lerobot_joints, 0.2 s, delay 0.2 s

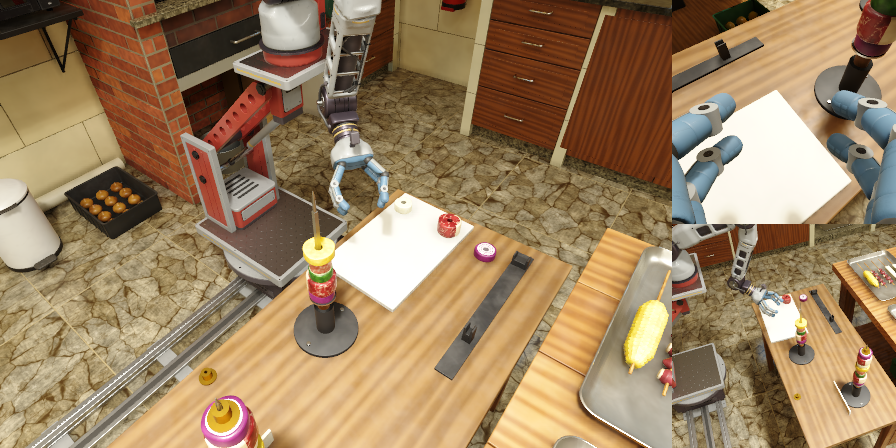R joints 26 63 140 9 -78 94, 612 -249 186, 66 -49 -57, -60 -80 0, 70, tips 19 -43 147, 18 43 147, -18 42 147, -18 -43 147. Torso joints 555. Base. Camera 1068 -861 826, -49 55 -68, 77 63 -4
{"j1.pos": 25.9, "j2.pos": 63.4, "j3.pos": 139.6, "j4.pos": 9.0, "j5.pos": -78.3, "j6.pos": 94.0, "grip.pos": 55, "thumb_x.pos": 18.7, "thumb_y.pos": -42.8, "thumb_z.pos": 146.9, "index_x.pos": 18.4, "index_y.pos": 42.8, "index_z.pos": 146.7, "middle_x.pos": -18.4, "middle_y.pos": 42.5, "middle_z.pos": 147.0, "ring_x.pos": -18.4, "ring_y.pos": -42.6, "ring_z.pos": 147.1, "t1.pos": 555.4, "forward.pos": 0.0, "left.pos": 0.0, "turn_left.pos": 0.0}

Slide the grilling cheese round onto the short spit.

{"j1.pos": 13.3, "j2.pos": 73.0, "j3.pos": 141.0, "j4.pos": 13.8, "j5.pos": -88.0, "j6.pos": 99.0, "grip.pos": 55, "thumb_x.pos": 18.7, "thumb_y.pos": -43.0, "thumb_z.pos": 146.9, "index_x.pos": 18.4, "index_y.pos": 42.5, "index_z.pos": 146.7, "middle_x.pos": -18.4, "middle_y.pos": 42.8, "middle_z.pos": 147.0, "ring_x.pos": -18.4, "ring_y.pos": -42.9, "ring_z.pos": 147.1, "t1.pos": 555.4, "forward.pos": 0.0, "left.pos": -0.1, "turn_left.pos": 0.0}
